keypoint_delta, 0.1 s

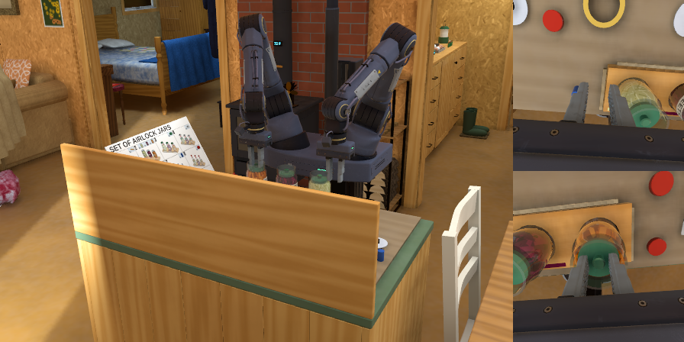R -22 645 1805, 0 100 0, -85 0 53, 25. L 230 622 1584, 0 100 0, -86 0 52, 25. Base. Camera 783, -1 35 94, 100 3 0

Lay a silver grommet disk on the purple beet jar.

R499496500 L500500500 B500500500
